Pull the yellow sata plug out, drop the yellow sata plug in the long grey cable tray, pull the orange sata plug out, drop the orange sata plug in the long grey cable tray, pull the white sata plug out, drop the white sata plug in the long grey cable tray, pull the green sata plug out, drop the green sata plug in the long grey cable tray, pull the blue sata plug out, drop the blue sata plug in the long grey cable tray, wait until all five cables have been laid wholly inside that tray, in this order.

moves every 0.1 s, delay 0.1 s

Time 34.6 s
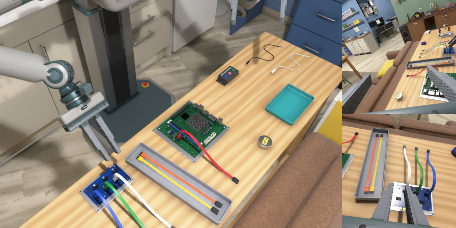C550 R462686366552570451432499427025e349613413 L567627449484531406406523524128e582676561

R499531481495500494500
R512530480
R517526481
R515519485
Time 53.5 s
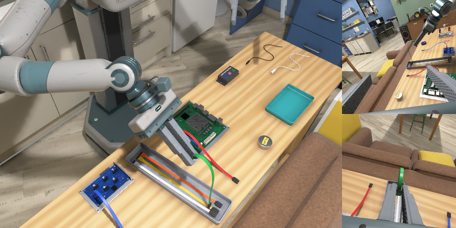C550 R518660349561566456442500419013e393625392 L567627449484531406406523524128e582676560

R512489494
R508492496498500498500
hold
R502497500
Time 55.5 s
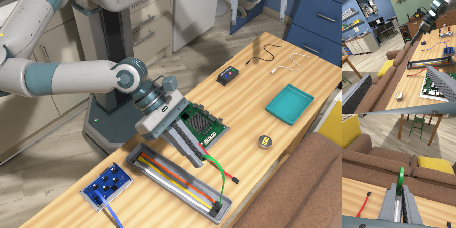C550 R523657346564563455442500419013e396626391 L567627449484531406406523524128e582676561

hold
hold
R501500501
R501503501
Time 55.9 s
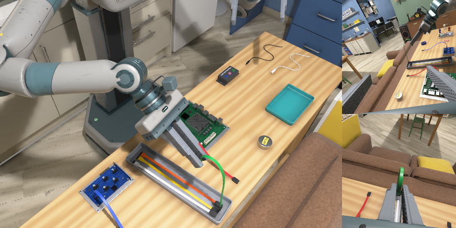C550 R523657346564563455442500419013e396626391 L567627449484531406406523524128e582676561

R500508502500500501500
R497512504501500501500
R488516510502500503500
R476519518504500506500e486497503
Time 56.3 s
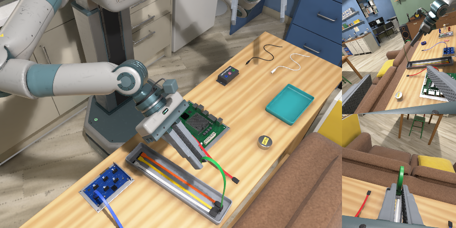C550 R522660346563563455442500419013e397626391 L567627449484531406406523524128e582676561

R463522527508500511500e479492504
R453524534511500515500
R449528538514500519500
R449532538516500521500
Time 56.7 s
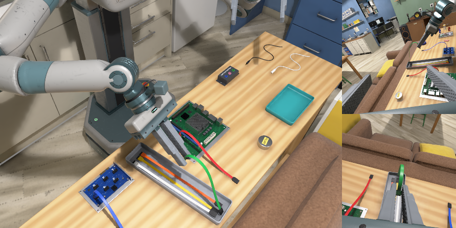C550 R511667354556573460442500419013e391625392 L567627449484531406406523524128e582676561

R452537535517500522500
R457540532517500522500
R462545529516500521500
R467548526515500521500
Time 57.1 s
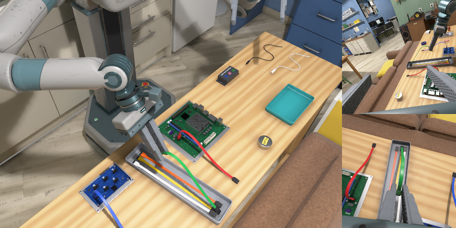C550 R497679363537589473442500419013e387623393 L567627449484531406406523524128e582676561

R471550523514500520500
R475547521513499518500e519510496
R479540516511500515500e516509497
R484530513508500511500e515506497
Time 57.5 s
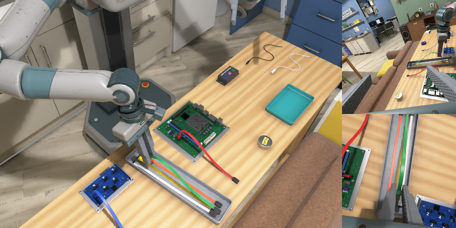C550 R488694370518598487442500419013e391626393 L567627449484531406406523524128e582676561

R490518509505500507500
hold
R498502503
hold
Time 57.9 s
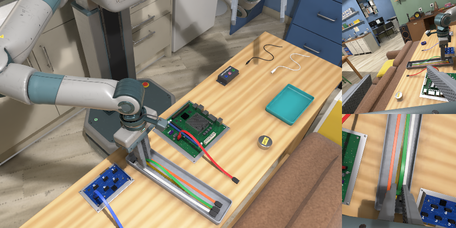C550 R484700372510599493442500419013e394627392 L567627449484531406406523524128e582676560

hold
hold
hold
R500499501500500500514
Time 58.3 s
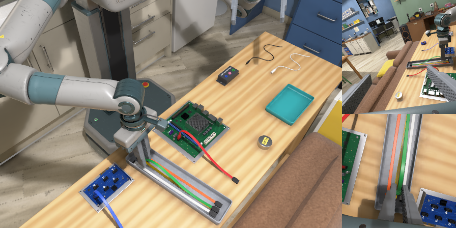C550 R484700372510599493442500419013e394627392 L567627449484531406406523524128e582676560

R500499501500500500512
hold
hold
R500497501
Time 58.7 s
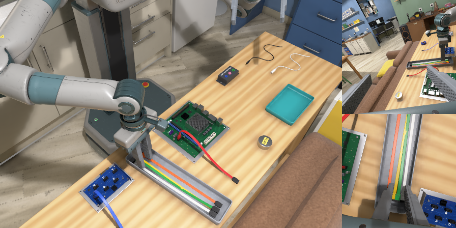C550 R484701372510599493442500419025e394628392 L567627449484531406406523524128e582676560

R498492500498500498500
R495485499496501496500
R489473495492502491500
R481463491489503487500
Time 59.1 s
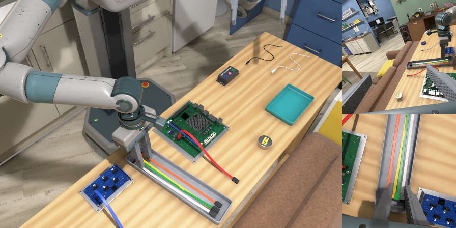C550 R484698372512599491442500419025e392627392 L567627449484531406406523524128e582676560

R471458486486503484500
R462460484485504481500
R456468481483504480500
R452477480483504480500
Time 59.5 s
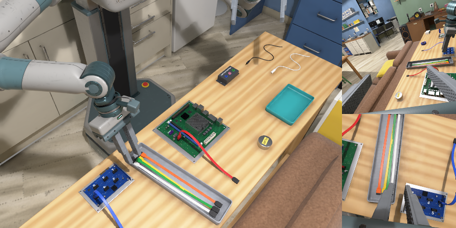C550 R475687367528593477439499421025e376622397 L567627449484531406406523524128e582676561

R450486479483504480500
R449494479483504480500
R447503479483504481500
R447511479484503482500
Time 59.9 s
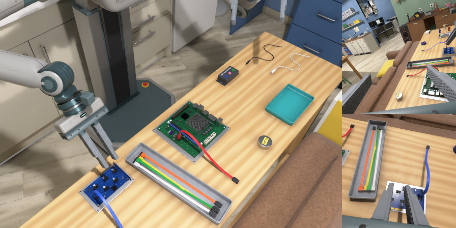C550 R460683359545579459434499425025e352615410 L567627449484531406406523524128e582676561

R455519479487502485500
R468526478490501488500
R488530478494500492500
R505531477
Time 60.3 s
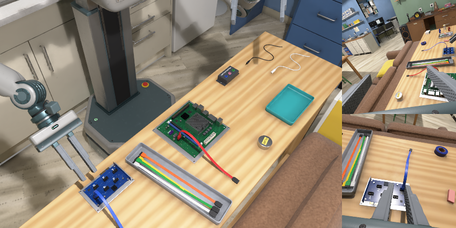C550 R447689352556565448432499427025e341608420 L567627449484531406406523524128e582676561

R515528478498500498500
R517522481
R513515487
R509508492
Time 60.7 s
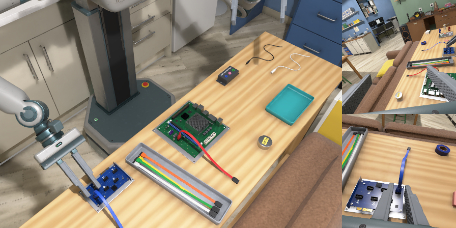C550 R451698345558562447432500426025e345613416 L567627449484531406406523524128e582676561

hold
hold
hold
R500499501
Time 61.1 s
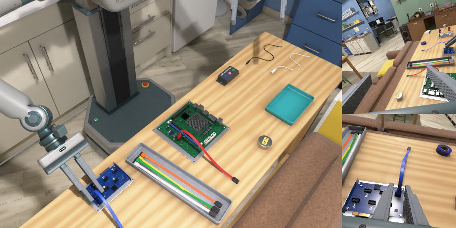C550 R453700343557562447432500427025e348615414 L567627449484531406406523524128e582676561

hold
hold
R500499502500500500475
hold
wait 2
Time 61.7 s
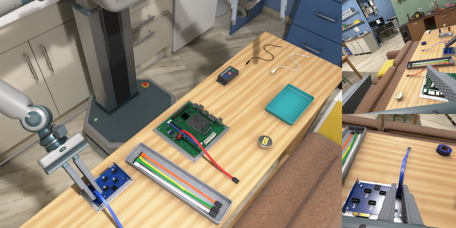C550 R453700343558562447432500427013e348615414 L567627449484531406406523524128e582676561

R500497501
R500492502
R500485502
R500475502
R500467502
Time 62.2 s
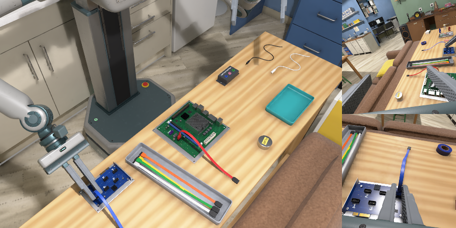C550 R453699343557563447432500427013e348615414 L567627449484531406406523524128e582676561

R500471502
hold
hold
hold
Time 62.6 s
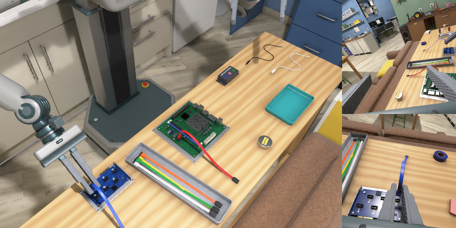C550 R453691344557562447432500427013e346613416 L567627449484531406406523524128e582676561

hold
R499498502
hold
hold
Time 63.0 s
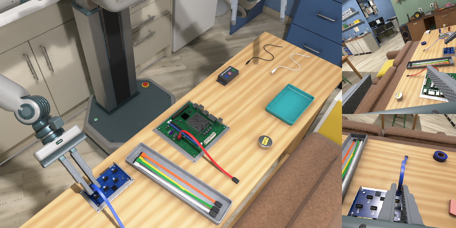C550 R453691343557562447432500427013e345613416 L567627449484531406406523524128e582676561

hold
hold
R502493498
R505486493
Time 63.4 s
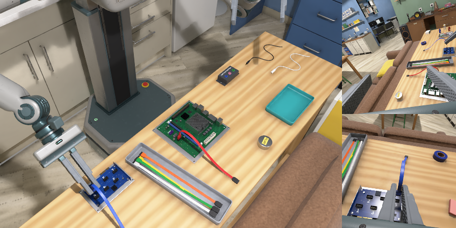C550 R452691343557562447432500427013e345613416 L567627449484531406406523524128e582676561

R511473483
R516462474
R523453465
R528449459
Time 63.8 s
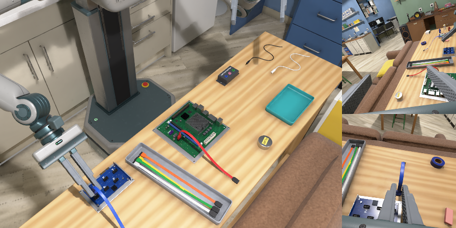C550 R456684338557562447432500427013e347613414 L567627449484531406406523524128e582676561

R533450455
R535453454e538508471
R535456460e538505473
R533457471
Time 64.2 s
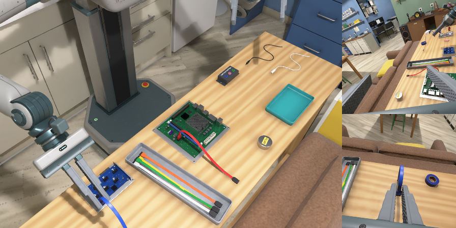C550 R466669324558562447432500426013e355616408 L567627449484531406406523524128e582676561

R532457488
R533458504499499500500
R539461517500498499500
R546464525500497499500
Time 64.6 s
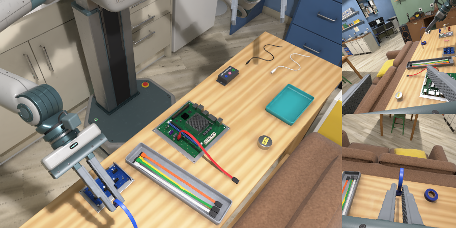C550 R476657320558562447432500426013e364616402 L567627449484531406406523524128e582676561

R552469530500496500500
R557473534500496500500
R560477536500496500500e539497482
R561481537500496500500
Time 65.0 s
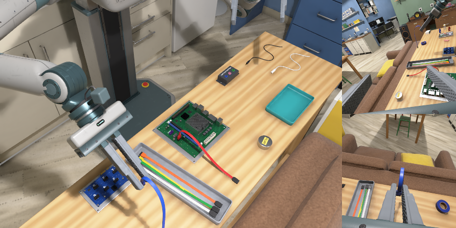C550 R492648329560562450435500424013e373616398 L567627449484531406406523524128e582676561

R559485536499496500500
R557489535499496500500
R552493532500496500500
R548497529500497499500
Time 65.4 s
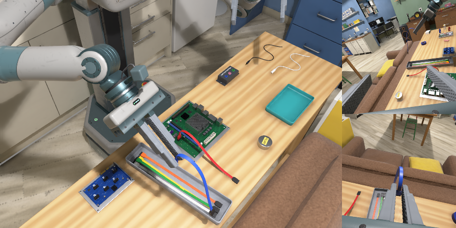C550 R510644340562562452439500421013e385615393 L567627449484531406406523524128e582676561

R541501525500497499500
R534505522e529502493
R525509517500498500500
R517512512
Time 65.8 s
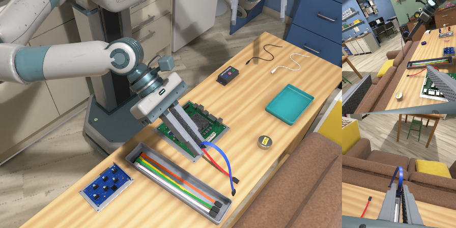C550 R522645347563562454441500419013e395616391 L567627449484531406406523524128e582676560

R511515508
R506517505
R503519503
R501519502
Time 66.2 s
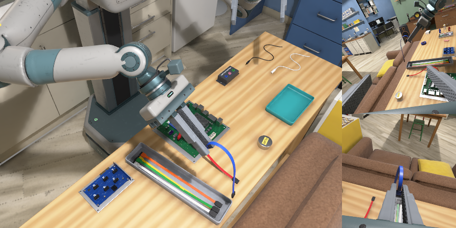C550 R526649349564562454442500419013e399617390 L567627449484531406406523524128e582676560

R500519502
R499519502
R499519502
R497521503500500501500
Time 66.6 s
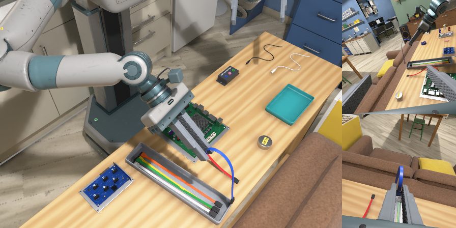C550 R526656350564562454442500419013e398620390 L567627449484531406406523524128e582676560

R489522509502500503500
R479523516504500506500
R465524527508500510500
R454525535511500514500e478492505
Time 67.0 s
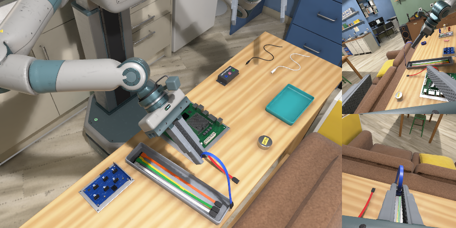C550 R522663352562565456442500419013e397622391 L567627449484531406406523524128e582676560

R449527539513500518500e481488504
R449531540515500520500
R453536538516500522500
R457541535517500522500
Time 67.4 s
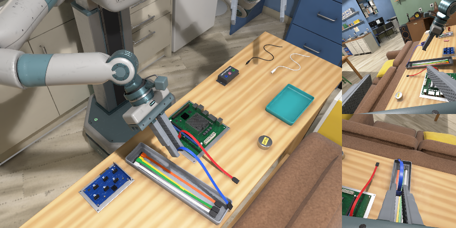C550 R507672363549580465441500419013e390620392 L566627449484531406406523524128e582676561

R462544532516499522500
R467548528516499521500
R471549525515500520500
R474548522514500518500
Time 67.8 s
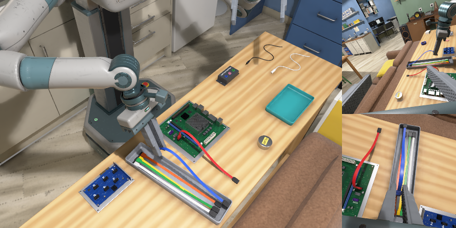C550 R495686371529593479442500419013e390620392 L567627449484531406406523524128e582676561

R479542518511500515500
R484532514508500512500
R490519509505500508500
hold
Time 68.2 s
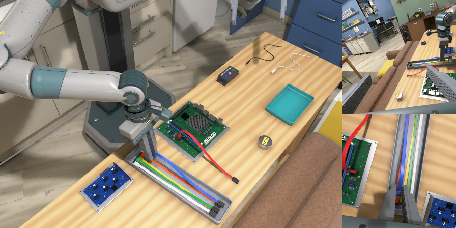C550 R489699376513599491442500419013e395624391 L567627449484531406406523524128e582676560

R498503503
R499500502
hold
hold
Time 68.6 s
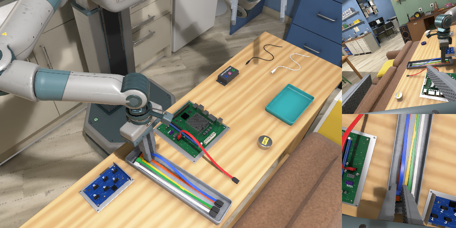C550 R488700377511599492442500419013e396625391 L567627449484531406406523524128e582676560

hold
R500498501500500500514
R500498501500500500512
hold
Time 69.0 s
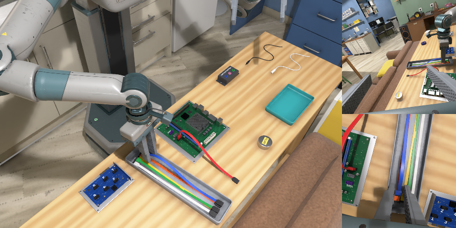C550 R488700377511599492442500419027e396625391 L567627449484531406406523524128e582676560

hold
hold
R500495501499500499500
R500489501498500498505
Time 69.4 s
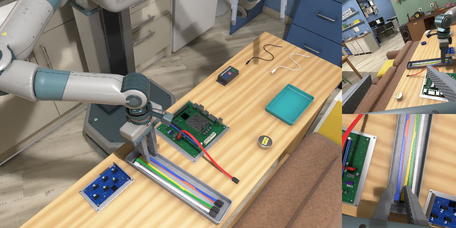C550 R488700377511599492442500419025e397625391 L567627449484531406406523524128e582676560

R501477500496500495500
R502464499494500492514e483487503
R504454498492500488500e478483504
R506450497489500485515
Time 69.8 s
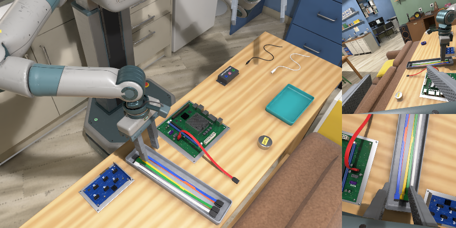C550 R488694377516598488442500419042e394623392 L567627449484531406406523524128e582676561

R507449496487500483500
R508449496486500481516
R508450495486500481500
R508450496486500480512
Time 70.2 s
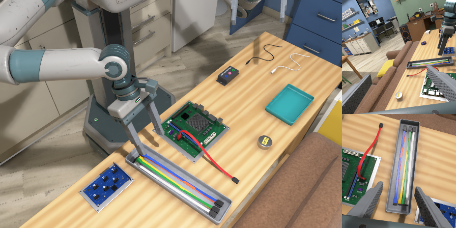C550 R491678375533591476442500419073e384618394 L567627449484531406406523524128e582676560

R508451496486500481500
R507453497487500482505
R506461497489500485500
R504470499492500489500
